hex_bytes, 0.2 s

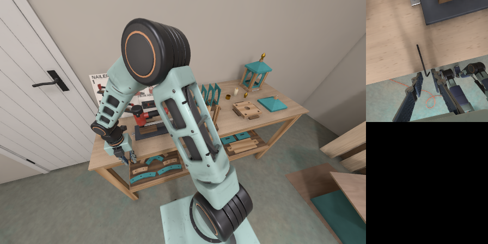R -279 606 299, 1 100 0, 95 -1 31, 29. Base. Camera 616, 0 72 69, 100 0 0

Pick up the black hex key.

800800800800800800FFF800800800
